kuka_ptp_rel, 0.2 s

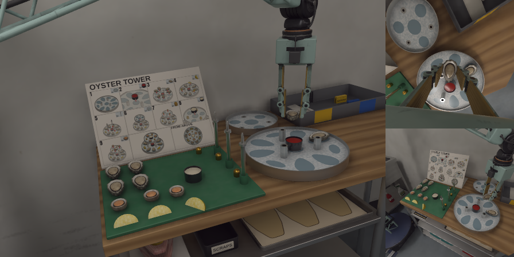R joints -22 69 46 0 66 -29, 1009 405 124, -3 0 -100, 78 -62 -2, 47. Torso joints 222. Base. Camera 400 -472 505, 25 89 -38, 95 -31 -9

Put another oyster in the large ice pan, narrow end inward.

PTP_REL {A1 0.21, A2 3.59, A3 -4.42, A4 -0.27, A5 1.12, A6 0.99}
GRIP(44.7)
